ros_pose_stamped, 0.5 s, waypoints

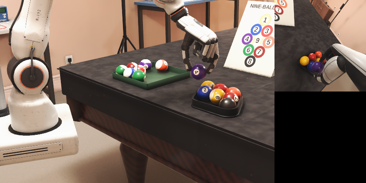R 652 50 129, -7 6 -100, 86 -50 -9, 30, tips 22 32 176, 21 102 178, 9 64 89, -14 60 79, -31 60 72. Camera 96 -1301 534, 22 92 -32, 97 -25 -5
pose: {position: {x: 0.6515, y: 0.0499, z: 0.1288}, orientation: {x: -0.866, y: -0.498, z: 0.016, w: 0.043}}
gripper: {position: 0.0299}
thumb: {thumb_x: 0.0217, thumb_y: 0.0321, thumb_z: 0.1764}
index: {index_x: 0.0214, index_y: 0.1023, index_z: 0.1778}
middle: {middle_x: 0.0090, middle_y: 0.0642, middle_z: 0.0890}
ring: {ring_x: -0.0139, ring_y: 0.0605, ring_z: 0.0795}
little: {little_x: -0.0312, little_y: 0.0597, little_z: 0.0724}

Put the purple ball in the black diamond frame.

pose: {position: {x: 0.6449, y: -0.0002, z: 0.0922}, orientation: {x: -0.921, y: -0.386, z: 0.021, w: 0.050}}
gripper: {position: 0.0147}
thumb: {thumb_x: 0.0236, thumb_y: 0.0567, thumb_z: 0.1705}
index: {index_x: 0.0241, index_y: 0.0785, index_z: 0.1716}
middle: {middle_x: 0.0091, middle_y: 0.0643, middle_z: 0.0889}
ring: {ring_x: -0.0141, ring_y: 0.0608, ring_z: 0.0791}
little: {little_x: -0.0308, little_y: 0.0597, little_z: 0.0724}
